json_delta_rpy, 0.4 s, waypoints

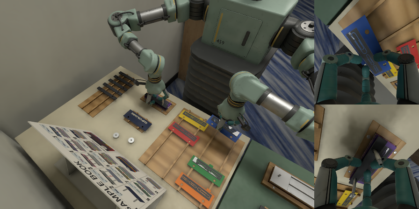R 368 -184 20, -6 1 -100, -100 -3 6, 22, tips 0 -21 134, 14 10 132, -14 10 132. L 318 152 80, -6 0 -100, 100 -6 -6, 26, tips 0 25 133, 16 -11 132, -15 -11 131. Base. Camera 819 204 708, -49 -41 -77, -65 76 1

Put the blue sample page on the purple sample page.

{"right": {"position": {"x": 1.4, "y": -1.9, "z": 30.8}, "rotation": {"roll": -0.3, "pitch": -1.7, "yaw": 0.0}, "grip": 0.21, "thumb": {"thumb_x": 0.0, "thumb_y": -2.6, "thumb_z": -0.1}, "index": {"index_x": 4.5, "index_y": 2.5, "index_z": 0.4}, "middle": {"middle_x": -3.6, "middle_y": 2.4, "middle_z": -0.1}}, "left": {"position": {"x": 7.1, "y": -97.1, "z": 12.6}, "rotation": {"roll": -0.2, "pitch": -2.1, "yaw": 1.7}, "grip": 0.08, "thumb": {"thumb_x": 0.0, "thumb_y": -3.9, "thumb_z": -1.9}, "index": {"index_x": -1.5, "index_y": 2.9, "index_z": -1.4}, "middle": {"middle_x": 1.1, "middle_y": 2.8, "middle_z": -0.9}}, "base": {"forward": 0.0, "left": -0.1, "turn_left": 0.0}}
